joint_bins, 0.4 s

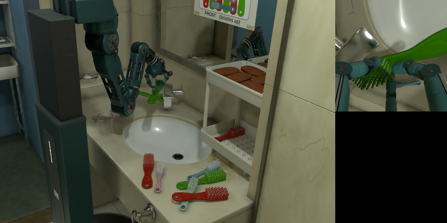R joints -19 14 144 -19 -111 -153, 421 101 191, 18 19 -97, -94 31 -11, 29, tips 0 -29 152, 10 6 146, -25 14 152. Torso joints 665. Base. Camera -583 -1216 855, 57 70 -43, 78 -63 3

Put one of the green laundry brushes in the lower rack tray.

180 129 128 142 128 121 25 128 128 128 128 128 128 128 128 128 128 128 128 128
